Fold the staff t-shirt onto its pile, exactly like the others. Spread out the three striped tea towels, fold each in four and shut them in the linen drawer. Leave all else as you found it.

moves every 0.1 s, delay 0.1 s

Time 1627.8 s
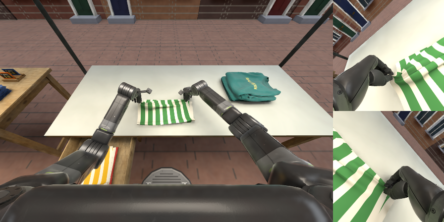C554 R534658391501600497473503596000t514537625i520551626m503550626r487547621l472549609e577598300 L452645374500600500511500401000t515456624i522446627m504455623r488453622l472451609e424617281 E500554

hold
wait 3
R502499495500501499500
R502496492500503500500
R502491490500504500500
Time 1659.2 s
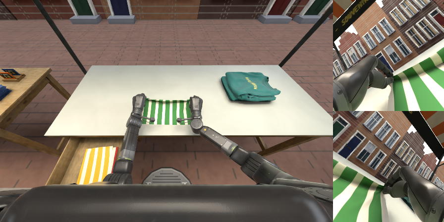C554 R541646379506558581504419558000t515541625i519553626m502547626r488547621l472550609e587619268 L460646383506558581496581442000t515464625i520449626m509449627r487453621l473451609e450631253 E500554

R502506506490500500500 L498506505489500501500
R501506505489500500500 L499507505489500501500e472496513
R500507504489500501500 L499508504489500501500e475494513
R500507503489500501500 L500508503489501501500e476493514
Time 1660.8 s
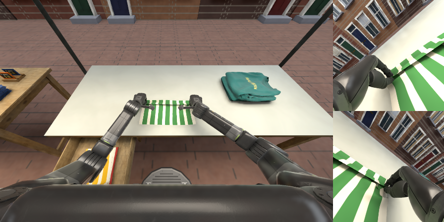C554 R542656377502595531507468595000t516542625i519554626m502548626r488547621l472550609e592609280 L459656380502595532493532405000t515464625i520449626m509449627r487453621l473451609e422622271 E500554

R500499498495500500500 L499499498495500500500
R500499499
hold
hold
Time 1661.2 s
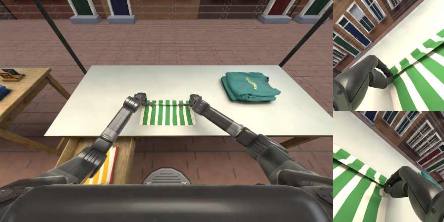C554 R542656376502597524507476597000t516542625i519554626m502548626r488547621l472550609e592608282 L459656379502597524493524403000t515464625i520449626m509449627r487453621l473451609e422620274 E500554

hold
R500491499501498500500 L500491500501500500500
R499481499502496500500 L500482499503499500500
R499471499504493500500e515488501 L500472499504499500500
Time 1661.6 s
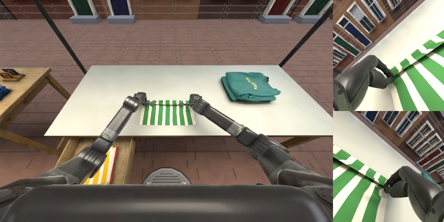C554 R542653376501597525504475597000t516542625i519554626m502548626r488547621l472550609e594607282 L459653379502597525494526404000t515464625i520449626m509449627r487453621l473451609e421620273 E500554

R498467499505492500500e517486502 L500467499505499500500
R498465501505493500500 L499464500505499500500
R497465502505495500500 L499465500505499500500
R498465504506498500500 L499465502506499499500
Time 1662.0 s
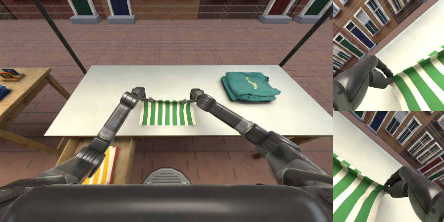C554 R541639378499595532495468595000t515542625i519554626m502548626r488547621l472550609e599601283 L459639380501595532495532405000t515464625i520449626m509449627r487453621l473451609e420620274 E500554

R497467504506499501500 L498465503506500499500
R497466506506500501500 L498465504506500500500
R498466508506500500500 L498464505506500500500
R497467509506500500500 L498465506506500500500
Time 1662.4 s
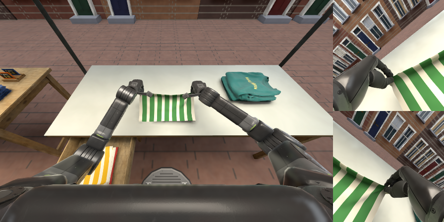C554 R540625380498592540495460591000t515542625i519554626m502548626r488547621l472550609e600599284 L458624382502591540496540409000t515464625i520449626m509449627r487453621l473451609e419618277 E500554

R498467511506500500500e500490509 L497465507506500500500
R498467511506500500500e500489510 L498465508506500499500
R499468510506500500500 L498466508506500499500
R499468510505500501500 L499466508505500500500
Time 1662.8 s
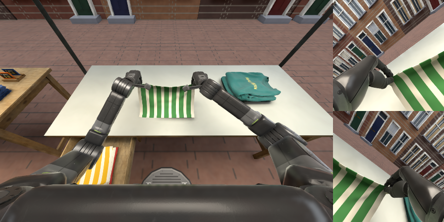C554 R539614385498588547495453588000t515542625i519554626m502548626r488547621l472550609e600596287 L458612385502588547496547412000t515464625i520449626m509449627r487453621l473451609e419616280 E500554

R499467510505500501500 L499466508505500500500
R500467510505500500500 L499466509505500500500
R500467511506500500500 L500467510506500499500
R500466512506500500500 L500467512505500499500
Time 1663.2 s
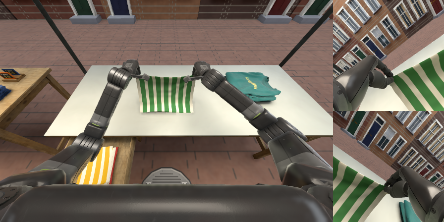C554 R539600390497585553495447585000t515542625i519554626m502548626r488547621l472550609e599593291 L457598390502585553496553415000t515464625i520449626m509449627r487453621l473451609e419612285 E500554

R499467512505500500500e497487511 L500467512505500500500e500485516
R500467512505500500500e498485511 L499467512505500500500
R500468513505500501500 L499468513505500500500
R499468512505500501500 L500468513505500499500
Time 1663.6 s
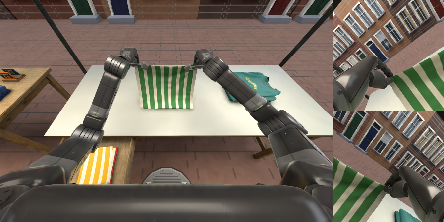C554 R539587396497581559495441580000t515542625i519554626m502548626r488547621l472550609e598588295 L457585395503581559496559419000t515464625i520449626m509449627r487453621l473451609e420606292 E500554

R500467513505500500500 L500468513505500500500
R500466513505500500500 L500467513506500500500
R500467513505500500500 L499468514505500500500
R499468513505500500500 L499468514505500499500
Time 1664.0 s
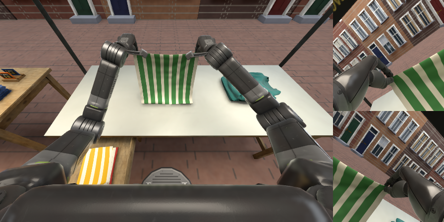C554 R539573402497577564496436576000t515542625i519554626m502548626r488547621l472550609e595583300 L457572402503576565496565424000t515464625i520449626m509449627r487453621l473451609e422600298 E500554

R499468513505500500500 L500467513505500499500
R500468513504500500500 L500468512504500500500
R500467513504500501500e493482511 L500467513504500500500
R500468513504500501500e493482510 L499468514504500500500
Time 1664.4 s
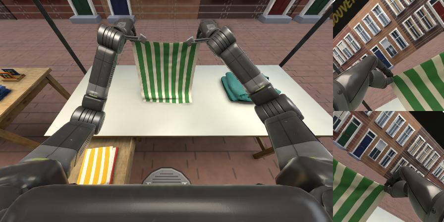C554 R539559409496572569496431572000t516542625i519554626m502548626r488547621l472550609e591575305 L457557409503572569497569428000t515464625i520449626m509449627r487453621l473451609e425590305 E500554

R500468514504500500500e491482510 L499468514504500500500
R499468514504500500500e489483510 L499468514504500500500
R499468514504500500500e489483509 L500468514505500500500
R500469514504500500500e488483509 L500469514504500499500e503474511
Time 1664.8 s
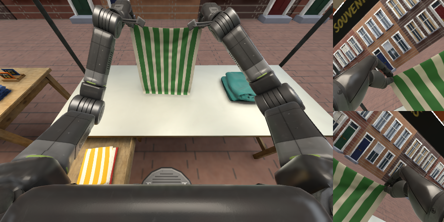C554 R539546415496568573496427568000t516542625i519554626m502548626r488547621l472550609e587567309 L457544416503568573496573432000t515464625i520449626m509449627r487453621l473451609e427580311 E500554

R500470514504500500500e488482509 L500470513504500499500e497470510
R500475511504500500500 L499474511504500500500e497474508
R499481508503500500500 L499481507
R500489503 L500490503
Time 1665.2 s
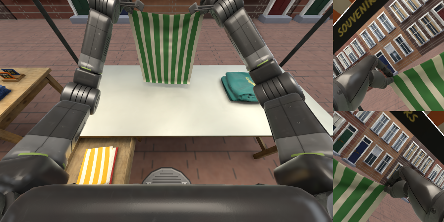C554 R539536421496565576496424565000t516542625i519554626m502548626r488547621l472550609e583561312 L457534421504565576497576435000t515464625i520449626m509449627r487453621l473451609e427570314 E500554

R500495500 L500496500
hold
hold
hold
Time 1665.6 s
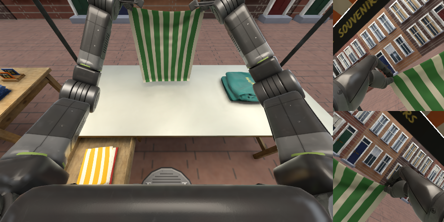C554 R539535421496565576496424565000t516542625i519554626m502548626r488547621l472550609e583560312 L457533421504565576497576435000t515464625i520449626m509449627r487453621l473451609e427569314 E500554

hold
hold
hold
R500498498
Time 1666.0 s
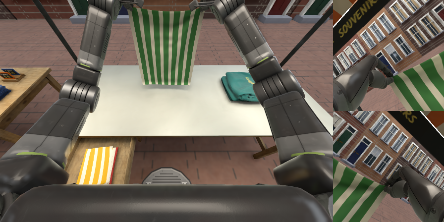C554 R539535421496565576496424565000t516542625i519554626m502548626r488547621l472550609e583560312 L457533421504565576497576435000t515464625i520449626m509449627r487453621l473451609e427569314 E500554

hold
hold
hold
R499499498 B501500500
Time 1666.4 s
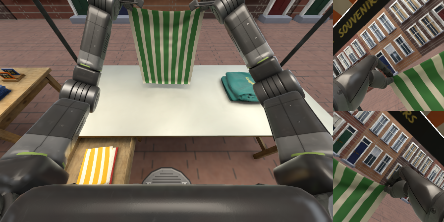C554 R539535421496565576496424565000t516542625i519554626m502548626r488547621l472550609e583560312 L457533421504565576497576435000t515464625i520449626m509449627r487453621l473451609e427570314 E500554

B507499500
B518499501
B530498501
L500502505 B538497501
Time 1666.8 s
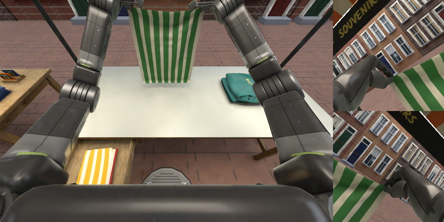C554 R539534422496564577496423564000t516542625i519554626m502548626r488547621l472550609e583561313 L457532422504564577497577436000t515464625i520449626m509449627r487453621l473451609e427570315 E500554

B545497501
B547497502
R500497497 B547497502
B542497502
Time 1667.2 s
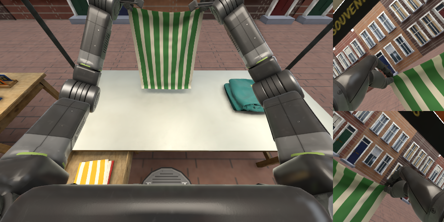C554 R539535421496565576496424565000t516542625i519554626m502548626r488547621l472550609e582560312 L457533421504565576497576435000t515464625i520449626m509449627r487453621l473451609e427569313 E500554

B535497501
B526498500
B513499500
hold
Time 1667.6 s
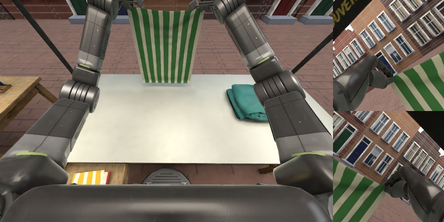C555 R539535420496565576496424565000t516542625i519554626m502548626r488547621l472550609e583560310 L457533420504565576497576435000t515464625i520449626m509449627r487453621l473451609e426570311 E500554

hold
hold
hold
hold
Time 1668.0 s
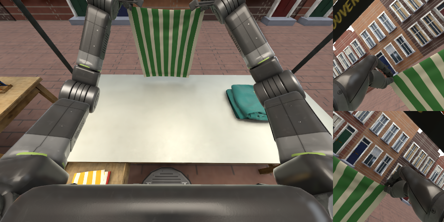C554 R539534421496564576496423564000t516542625i519554626m502548626r488547621l472550609e583561313 L457532421504564576497577436000t515464625i520449626m509449627r487453621l473451609e426570315 E500554

hold
L500499499
hold
hold
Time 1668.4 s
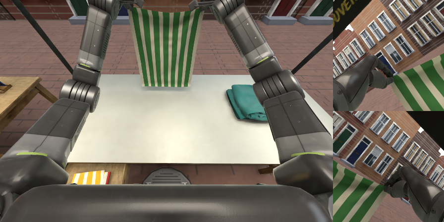C554 R539535421496565576496424565000t516542625i519554626m502548626r488547621l472550609e583560312 L457533421504565576497576435000t515464625i520449626m509449627r487453621l473451609e427569313 E500554

hold
hold
hold
hold
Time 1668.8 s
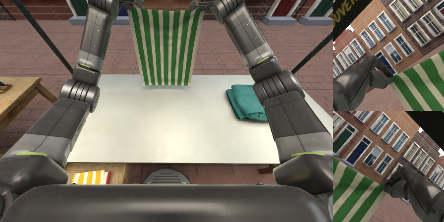C554 R539535421496565576496424565000t516542625i519554626m502548626r488547621l472550609e583560312 L457533421504565576497576435000t515464625i520449626m509449627r487453621l473451609e427569314 E500554

hold
hold
hold
hold
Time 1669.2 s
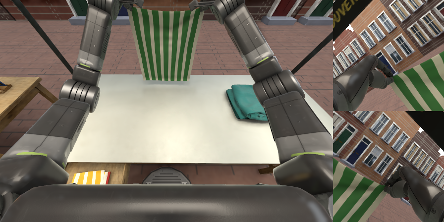C554 R539534421496565576496424565000t516542625i519554626m502548626r488547621l472550609e583560312 L457533421504565576497576435000t515464625i520449626m509449627r487453621l473451609e427569314 E500554

hold
hold
hold
hold
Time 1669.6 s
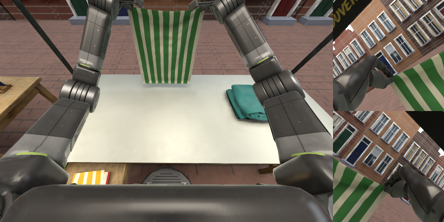C554 R539535421496565576496424565000t516542625i519554626m502548626r488547621l472550609e583560312 L457533421504565576497576435000t515464625i520449626m509449627r487453621l473451609e427569314 E500554

hold
hold
hold
hold
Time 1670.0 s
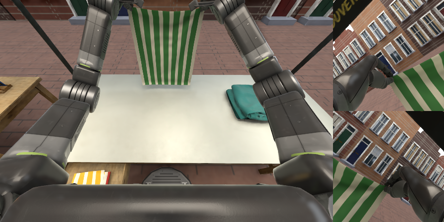C554 R539535421496565576496424565000t516542625i519554626m502548626r488547621l472550609e583560312 L457533421504565576497576435000t515464625i520449626m509449627r487453621l473451609e427569314 E500554

hold
hold
hold
hold
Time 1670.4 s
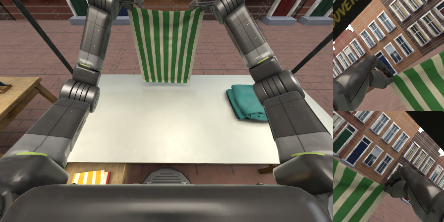C554 R539535421496565576496424565000t516542625i519554626m502548626r488547621l472550609e583560312 L457533421504565576497576435000t515464625i520449626m509449627r487453621l473451609e427569314 E500554

hold
hold
hold
hold
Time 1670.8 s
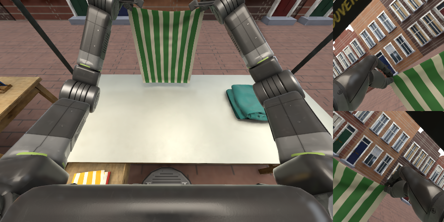C554 R539535421496565576496424565000t516542625i519554626m502548626r488547621l472550609e583560312 L457533421504565576497576435000t515464625i520449626m509449627r487453621l473451609e427569314 E500554

hold
hold
hold
hold
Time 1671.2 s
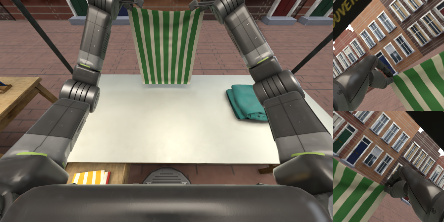C554 R539535421496565576496424565000t516542625i519554626m502548626r488547621l472550609e583560312 L457533421504565576497576435000t515464625i520449626m509449627r487453621l473451609e427569314 E500554

hold
hold
hold
hold
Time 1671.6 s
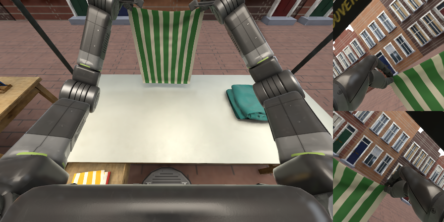C554 R539535421496565576496424565000t516542625i519554626m502548626r488547621l472550609e583560312 L457533421504565576497576435000t515464625i520449626m509449627r487453621l473451609e427569314 E500554

hold
hold
hold
hold
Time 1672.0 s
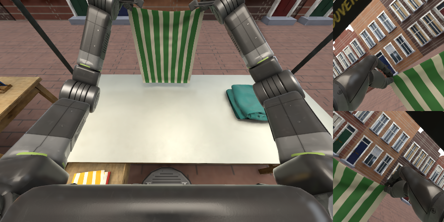C554 R539535421496565576496424565000t516542625i519554626m502548626r488547621l472550609e583560312 L457533421504565576497576435000t515464625i520449626m509449627r487453621l473451609e427569314 E500554

hold
hold
hold
hold
